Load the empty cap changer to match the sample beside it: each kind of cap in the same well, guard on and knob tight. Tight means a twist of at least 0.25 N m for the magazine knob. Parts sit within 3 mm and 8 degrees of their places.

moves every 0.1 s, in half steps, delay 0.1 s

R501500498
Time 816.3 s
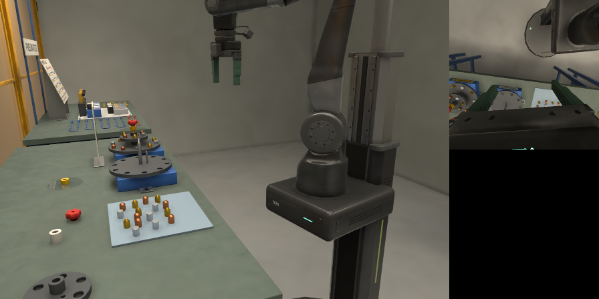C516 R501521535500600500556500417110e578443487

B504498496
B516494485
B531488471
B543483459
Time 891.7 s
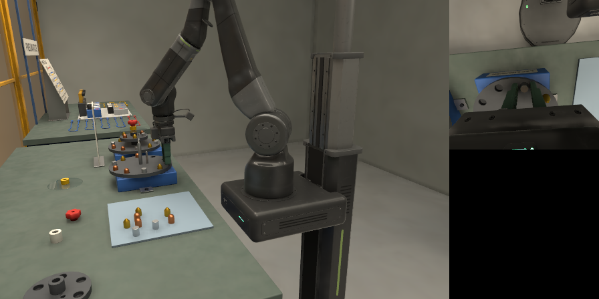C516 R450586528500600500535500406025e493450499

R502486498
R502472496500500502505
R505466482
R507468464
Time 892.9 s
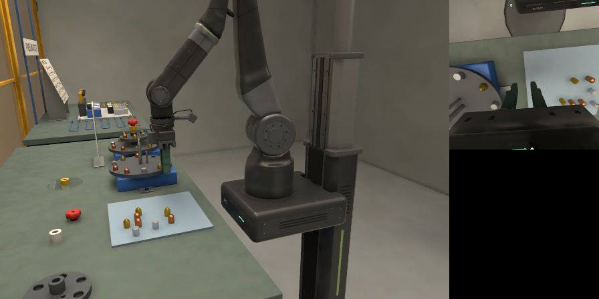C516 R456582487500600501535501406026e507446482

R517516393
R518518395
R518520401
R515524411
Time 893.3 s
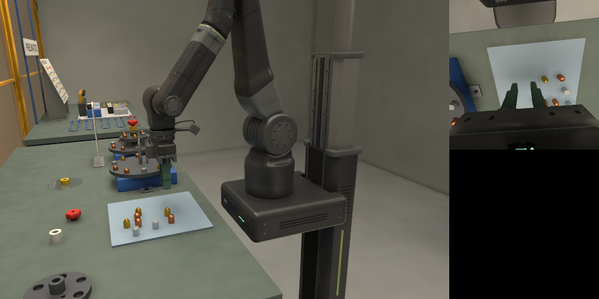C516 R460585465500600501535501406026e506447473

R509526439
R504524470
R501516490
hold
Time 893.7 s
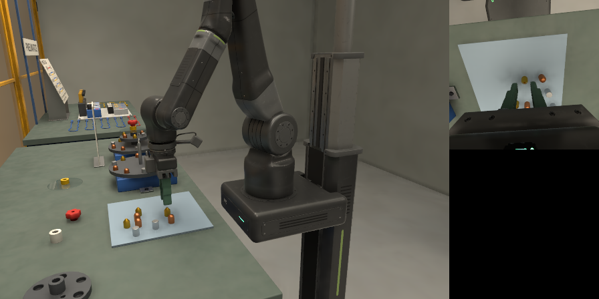C516 R461590456500600501535501406026e502449466

hold
hold
R502512502
R502524502
R502532502
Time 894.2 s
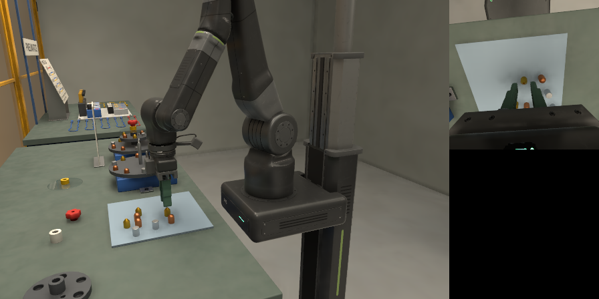C516 R461592456500600500535500406026e500450464

R502530500
R502518500
hold
hold
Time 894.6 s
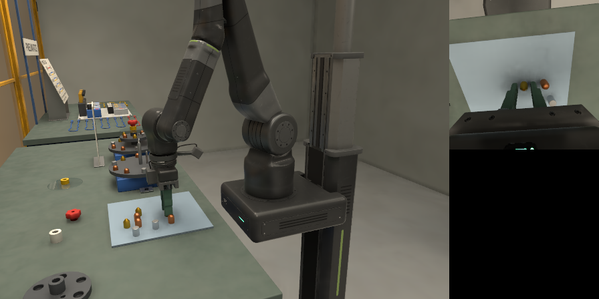C516 R461597456500600500535500406026e496452461

R500498502500500500483
hold
hold
R502500500
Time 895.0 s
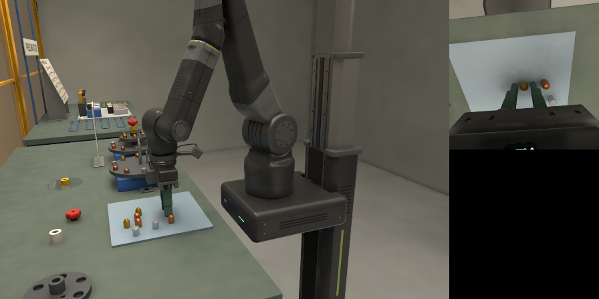C516 R461597456500600500535500406015e496452462

hold
hold
R500496500
R500486500
R500472504
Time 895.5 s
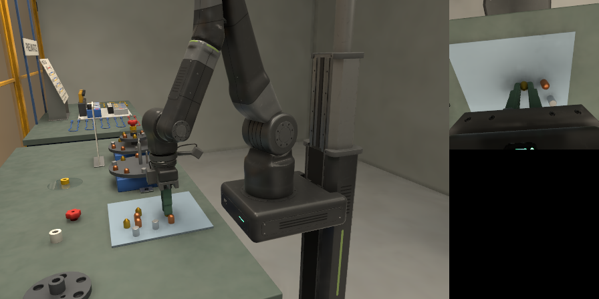C516 R461596456500600500535500406014e497452462

R498454520
R495444542
R488450571
R483462593
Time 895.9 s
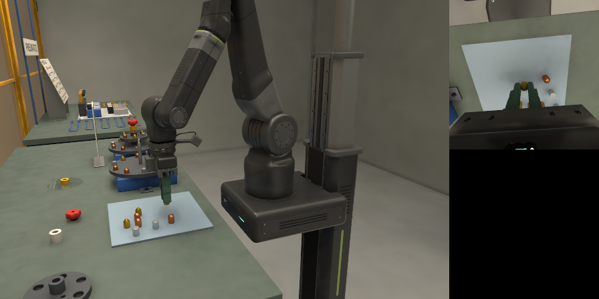C516 R460587462500600500535500406014e505447473

R480472605
R479478609
R481480609
R479482609
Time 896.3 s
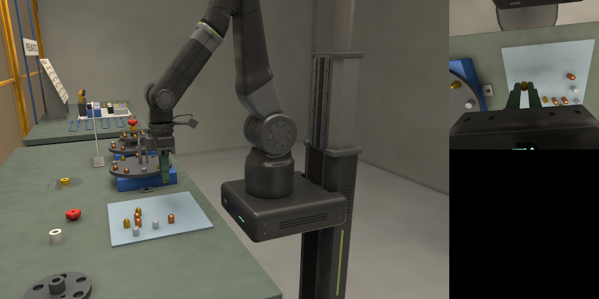C516 R456581484500600499535499406014e508445483

R479484611
R479486611
R479486609
R479486609
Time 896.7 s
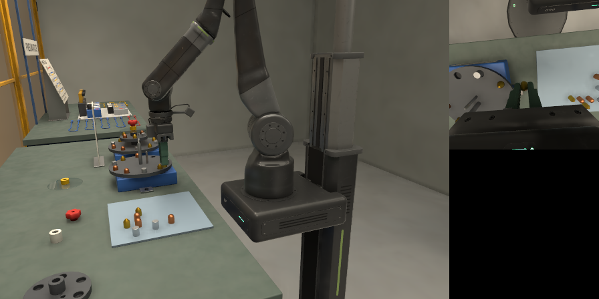C516 R452577507500600499535499406014e505446490

R479490611
R479492609
R480500601
R485508587
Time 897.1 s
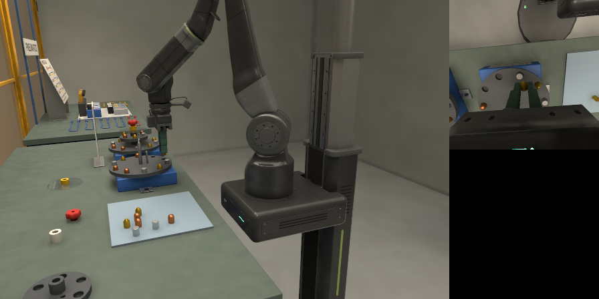C516 R447575530500600499535499406014e499448499

R490518555
R496524526
R498516506
hold
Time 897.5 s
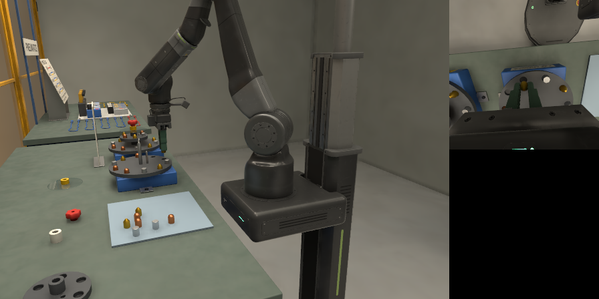C516 R445579541500600500535500406014e493451504

hold
hold
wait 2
R502498496
hold
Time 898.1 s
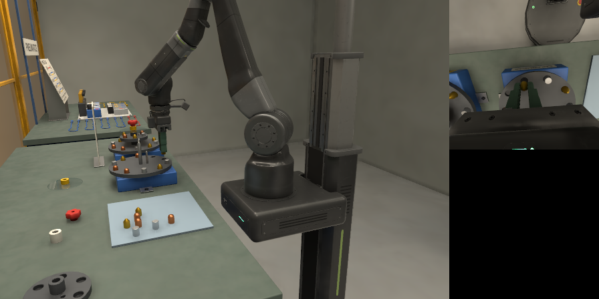C516 R445579540500600500535500406014e494451503

hold
hold
R502508500
R502518500
R500524500
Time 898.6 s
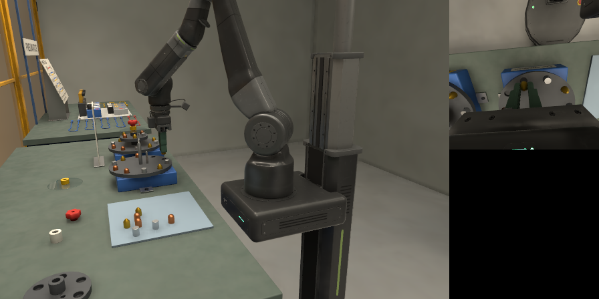C516 R445581540500600500535500406014e492451504

R500524498
R502520498
R502514498500500500514
R502508498500500500510
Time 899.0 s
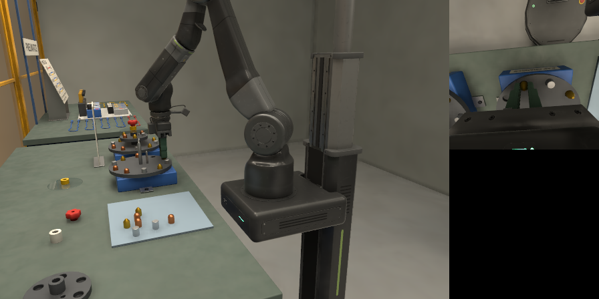C516 R445585540500600500535500406014e489453505

hold
hold
hold
hold
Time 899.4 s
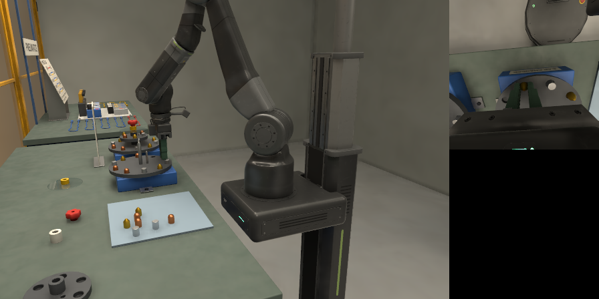C516 R445586540500600500535500406020e488453505

R502496500
R502484500
R502472496
R506468480
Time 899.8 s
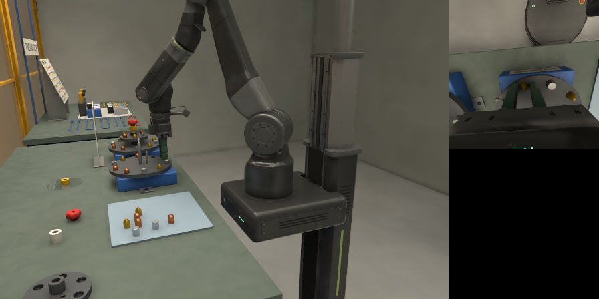C516 R445584540500600500535500406024e491452505

R509468461500500500505
R515478433
R519490409
R522498395
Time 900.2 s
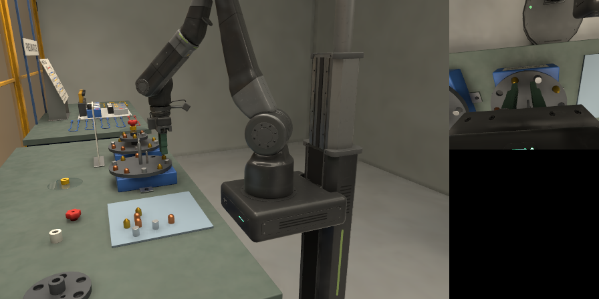C516 R447579530500600500535500406024e498448497

R525502392
R525506394500500500497
R523508393
R523508393
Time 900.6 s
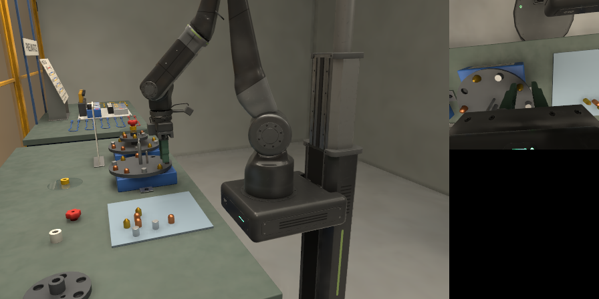C516 R452580508500600501535501406027e504446488

R523508393
R525510394
R525512394
R523512393
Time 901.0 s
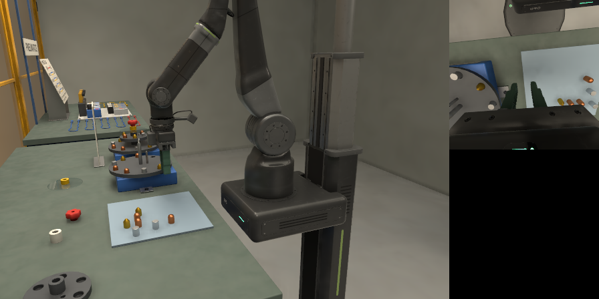C516 R457582485500600501535501406026e508446481

R523512393
R523512393
R521514393
R520518399
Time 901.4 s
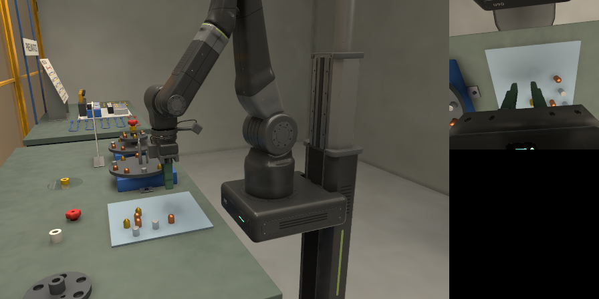C516 R462584463500600501535501406026e508447472

R519520411
R513522439
R507522468
R501516490
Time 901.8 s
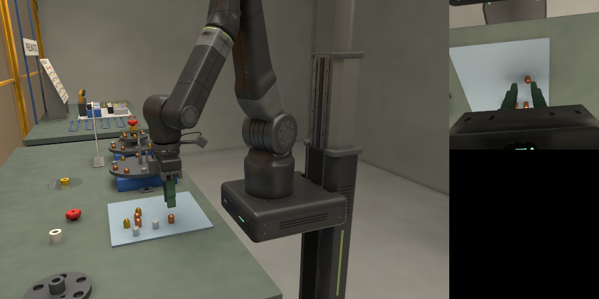C516 R465589447500600501535501406026e505449463

R500506498
hold
hold
hold
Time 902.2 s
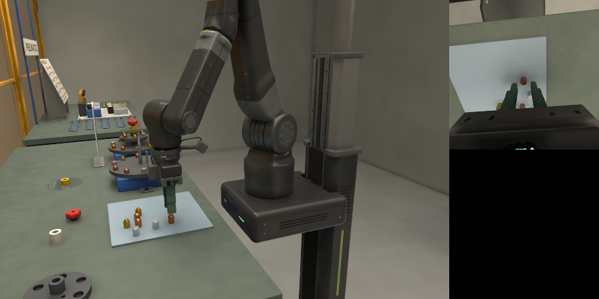C516 R465590446500600501535500406026e505449462

hold
R500500504
hold
hold
hold
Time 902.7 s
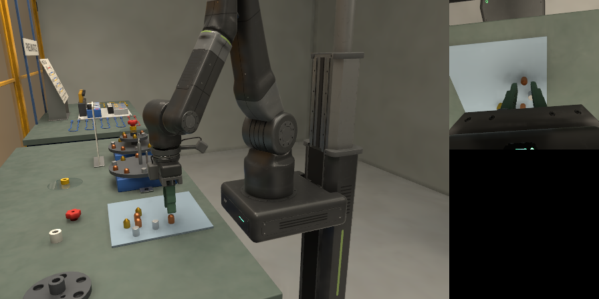C516 R465590446500600500535500406026e505449462

R500512500
R502524502
R502532502
R500528502
R500518500
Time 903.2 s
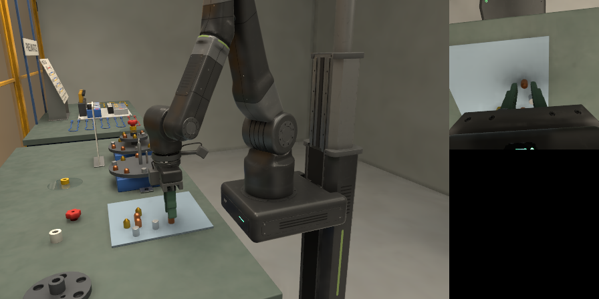C516 R465595447500600501535500406026e500452457

hold
hold
R502498502500500500482
hold
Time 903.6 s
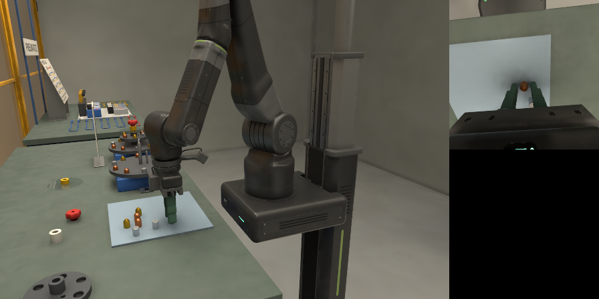C516 R465597446500600501535500406026e499453456

hold
hold
hold
hold
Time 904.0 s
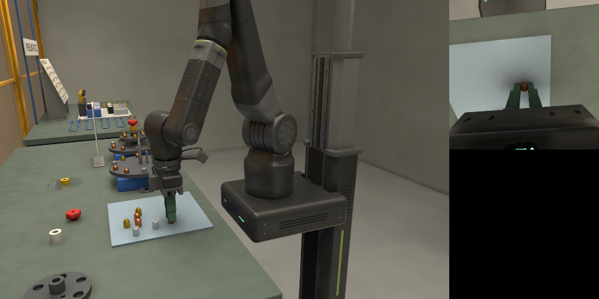C516 R465597446500600501535500406014e499453457

R500498500
R500486502
R500472504
R498456520
R497450540
